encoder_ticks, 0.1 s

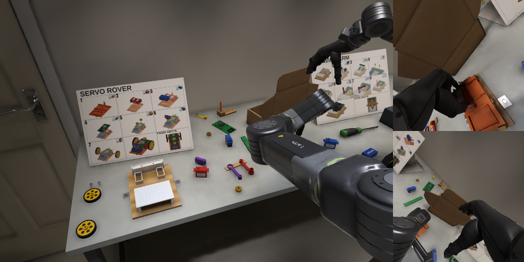R joints 87 63 -61 120 -110 92 -126, 447 -272 307, 0 1 -100, 100 -5 0, 96, tips 15 -12 123, 21 106 124, 4 106 125, -13 107 122, -28 104 102. L joints 72 -12 -89 69 38 -83 66, 463 -176 61, -5 16 -99, -96 26 9, 22, tips 15 -20 124, 15 -70 125, 6 -45 62, -10 -43 56, -22 -42 51. Torso joints 326. Base. Camera -16 535 667, 70 -42 -57, -54 -84 -4
3037,2765,1352,3413,793,3098,618,96,15,-12,123,21,106,124,4,106,125,-13,107,122,-28,104,102,2862,1907,1041,2837,2478,1108,2799,22,15,-20,124,15,-70,125,6,-45,62,-10,-43,56,-22,-42,51,326,0,0,2048

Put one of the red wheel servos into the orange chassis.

3037,2765,1352,3412,793,3098,618,96,15,-12,123,21,106,124,4,106,125,-13,107,122,-28,104,102,2861,1902,1041,2831,2475,1113,2799,7,16,-38,121,17,-52,120,6,-45,62,-11,-43,55,-21,-41,51,326,0,0,2048
